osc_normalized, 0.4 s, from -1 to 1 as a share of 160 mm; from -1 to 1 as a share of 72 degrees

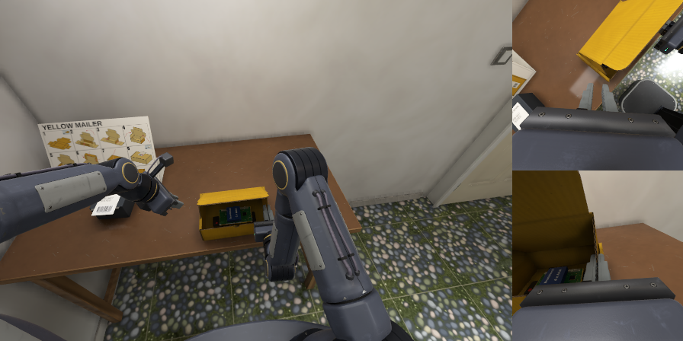R 514 -111 102, 99 -1 -14, -1 -100 -3, 2. L 477 166 241, 36 -28 -89, -79 -60 -13, 16. Base. Camera 52 -10 766, 70 -10 -71, -13 -99 0

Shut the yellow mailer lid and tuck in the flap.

[0.002, -0.001, -0.001, 0.000, 0.000, 0.000, 1.00, 0.221, -0.364, 0.135, 0.203, 0.257, -0.375, -0.20, 0.000, 0.000, 0.000]
